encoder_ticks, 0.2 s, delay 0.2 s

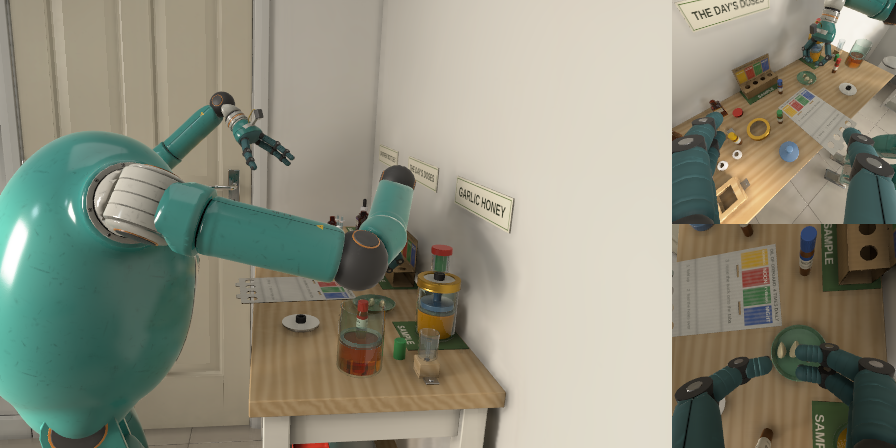R joints 73 44 -43 87 -93 88 -109, 530 -80 95, 3 41 -91, 95 -30 -10, 22, tips 0 -20 130, 12 19 131, -12 19 131. L joints 36 73 17 105 -69 89 -118, 441 320 291, 39 -67 -63, -88 -47 -5, 126, tips 0 75 145, 12 -74 147, -12 -74 147. Torso joints 476. Base. Camera -82 -1032 466, 47 85 -23, 88 -47 4
2884,2544,1564,3033,985,3044,804,22,0,-20,130,12,19,131,-12,19,131,2457,2883,2246,3238,1265,3062,701,126,0,75,145,12,-74,147,-12,-74,147,476,0,0,2048

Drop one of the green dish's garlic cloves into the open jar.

2931,2487,1514,3001,834,3131,649,22,0,-20,130,12,19,130,-12,19,130,2457,2883,2245,3238,1265,3062,701,126,0,75,145,12,-74,147,-12,-74,147,476,0,0,2048
